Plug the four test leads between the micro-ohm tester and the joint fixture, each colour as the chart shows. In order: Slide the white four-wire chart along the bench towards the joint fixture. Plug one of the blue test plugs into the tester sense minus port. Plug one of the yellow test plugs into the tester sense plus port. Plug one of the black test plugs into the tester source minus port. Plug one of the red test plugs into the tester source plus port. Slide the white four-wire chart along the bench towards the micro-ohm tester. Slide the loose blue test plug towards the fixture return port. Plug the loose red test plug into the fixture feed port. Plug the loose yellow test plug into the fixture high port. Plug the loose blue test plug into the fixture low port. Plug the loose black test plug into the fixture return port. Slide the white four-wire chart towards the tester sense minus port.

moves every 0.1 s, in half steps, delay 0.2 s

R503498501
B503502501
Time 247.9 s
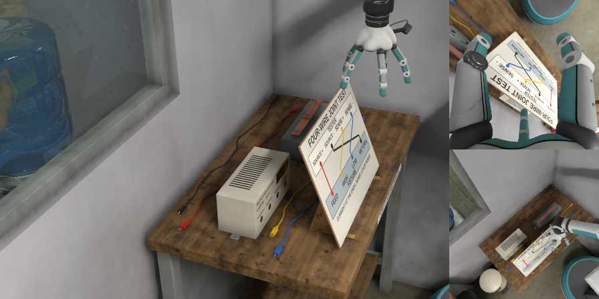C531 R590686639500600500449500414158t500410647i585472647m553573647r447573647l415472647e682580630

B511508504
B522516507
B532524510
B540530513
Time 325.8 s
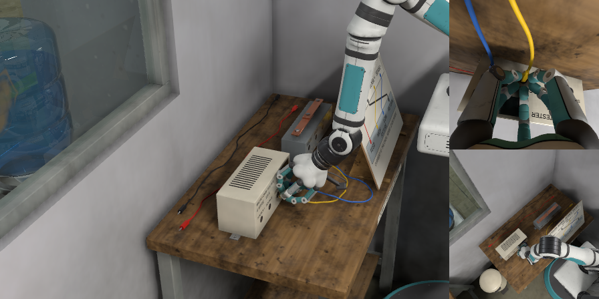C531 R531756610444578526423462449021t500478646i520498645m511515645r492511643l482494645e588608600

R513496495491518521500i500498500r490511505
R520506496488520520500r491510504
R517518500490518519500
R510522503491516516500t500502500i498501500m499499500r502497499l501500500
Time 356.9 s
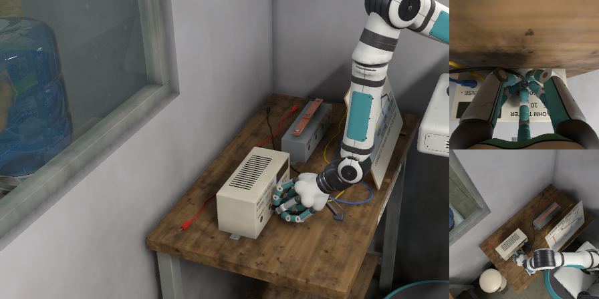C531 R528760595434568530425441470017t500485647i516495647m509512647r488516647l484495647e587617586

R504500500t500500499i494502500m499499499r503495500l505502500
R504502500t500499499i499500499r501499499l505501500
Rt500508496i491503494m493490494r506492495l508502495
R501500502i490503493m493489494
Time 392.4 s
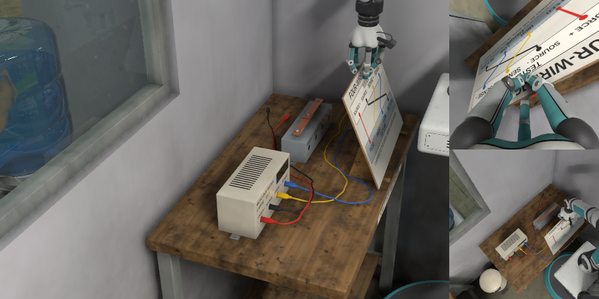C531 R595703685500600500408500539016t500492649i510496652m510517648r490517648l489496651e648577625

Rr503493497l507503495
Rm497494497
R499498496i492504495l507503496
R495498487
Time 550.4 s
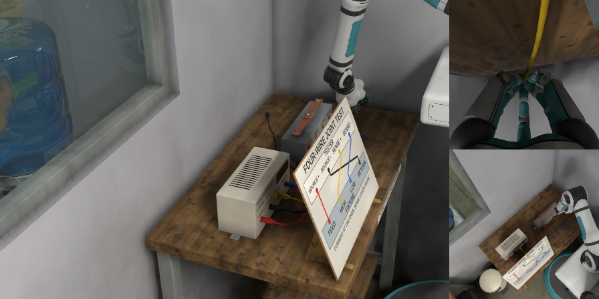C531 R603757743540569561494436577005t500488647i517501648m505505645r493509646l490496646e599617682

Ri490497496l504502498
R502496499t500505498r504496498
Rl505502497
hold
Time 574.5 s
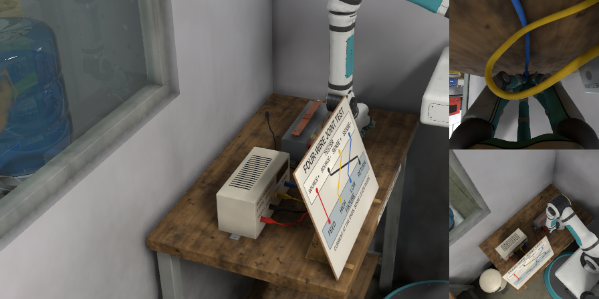C531 R599757701540569560495436577004t500489646i516502648m505507644r494507646l490496646e582613659

R502482499
R503492501
R503496501
hold
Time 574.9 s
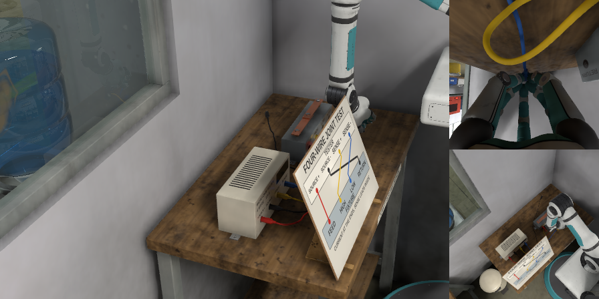C531 R599753701540569560495436577006t500488647i516500648m506508645r493508646l490496646e584609659

hold
R502512499
R502524499
R501534502
R501538502
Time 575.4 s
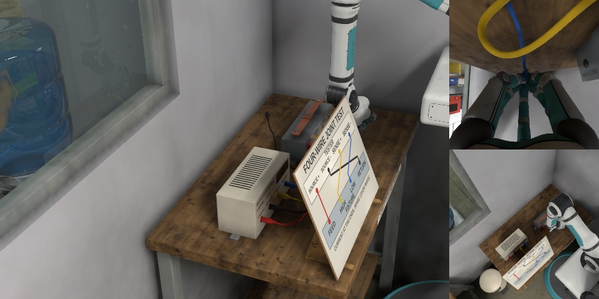C531 R600755701541569560495436577006t500488647i516500648m506508645r493508646l490496646e583611659

R503538501
R502534499
R502526499i490498496m499499499r503498498
R502518499
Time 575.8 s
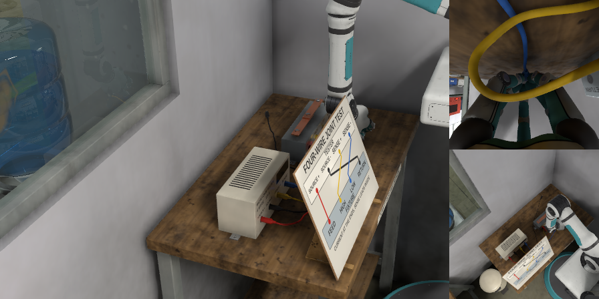C531 R599762702541569560495436577006t500488647i516500648m506508645r493508646l490496646e581618660

hold
Rt500503498i488496495m498496498r504495497l506501497
Rt500505497i484497492m496492495r507491494l510503494
Rt500508495i480498489m493489492r509488491l514504491
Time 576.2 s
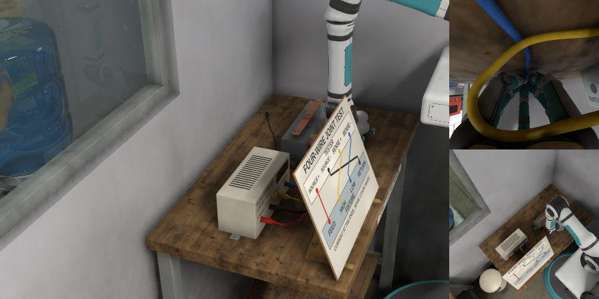C531 R599766701541569560495436576005t500491646i516503648m505509645r493509647l489497646e579621661

Rt500510494i478499488m492488491r510487489l516504490
Rt500511494i476499487m491487490r511486489l517505489
R503500501
R503496501
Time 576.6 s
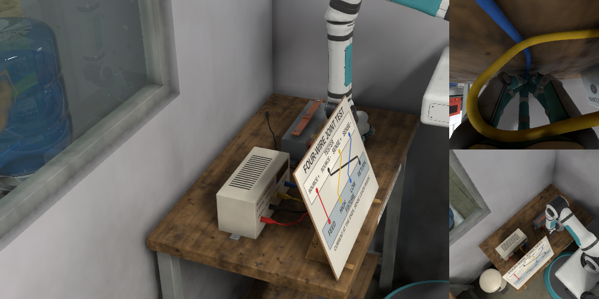C531 R599766701541569560495436577003t500491645i516504647m505508645r494508646l491497645e579621661

R501488502t500511493
R503480501
R502474499t500508495i482498491m495492495r507491493l511504493
R502474499
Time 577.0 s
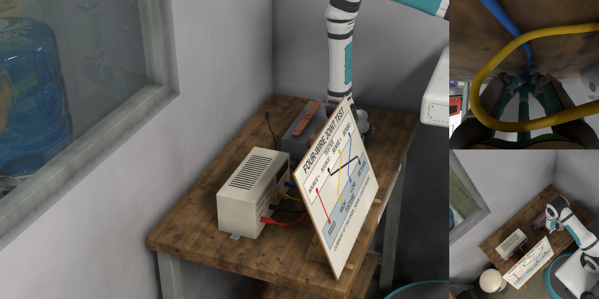C531 R599764702540569560495436577003t500490646i515503647m504507644r494507645l491497645e580620661

R503476501
R503482501r508491493
R502490499t500507496i483498492m496494496r507492494l510504494
Rt500506497i485497493m497495497r506494496l508503496
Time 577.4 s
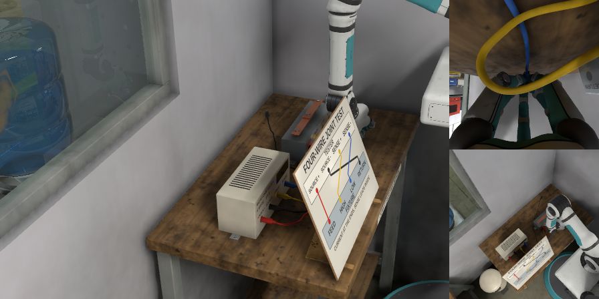C531 R599759701540569560495436577003t500489646i515502648m504507644r493507646l491496646e582614660

R503498501i486497494m498496498r505495496l507503496
Rt500506497
hold
hold
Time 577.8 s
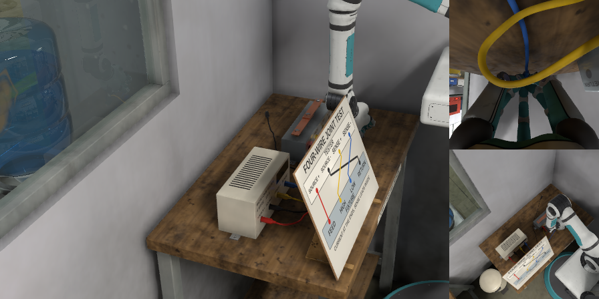C531 R599759701540569560495436577004t500489647i515502648m505507645r493508646l490496646e582614660

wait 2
R501498497499494498500
R500496496497488497500
R502492493497484497500
R503492492496480495500
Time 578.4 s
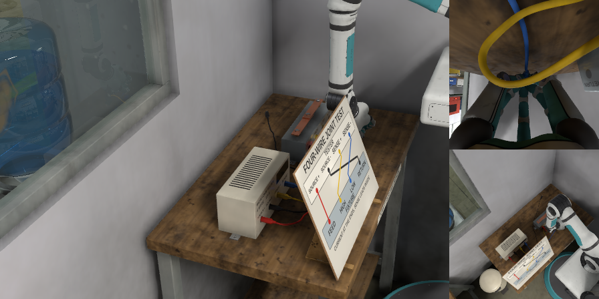C531 R599759701540569561493436577004t500489647i516502648m505507645r493508646l490496646e582614659

R503490490495476493500
R502490489493472492500
R500488489493470492500
R500488489493470494500
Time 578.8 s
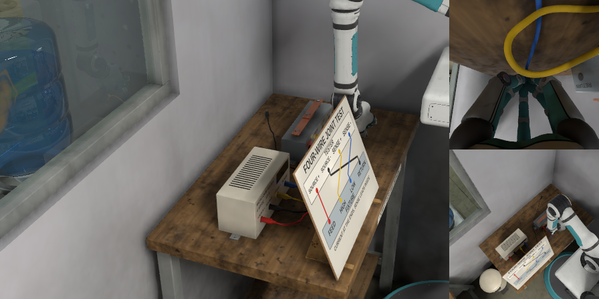C531 R599757700533569564479439577004t500489647i516502648m505507645r493508646l490496646e582612658

R501488491491470495500
R502488493491470493500
R500490494491470495500
R498490494491468495500
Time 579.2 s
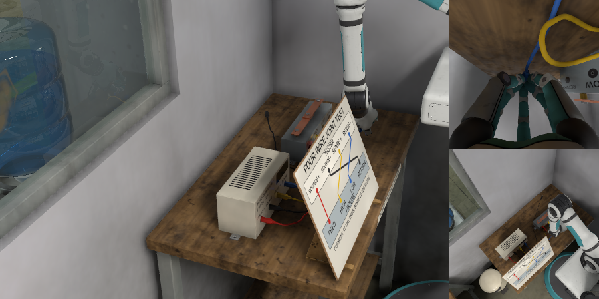C531 R598755697522572566459445573004t500489647i516502648m505507645r493508646l490496646e583608657

R498488494491468495500
R497488497492470497500
R495490498491470499500
R495490498491468499500
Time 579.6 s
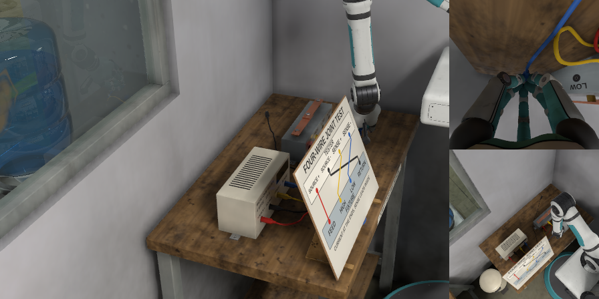C531 R597752696508576565438453563004t500489647i516502648m505507645r493508646l490496646e587603659

R494490500493468498500
R493492503493468498500
R493492503492468501500
R491492504492470501500
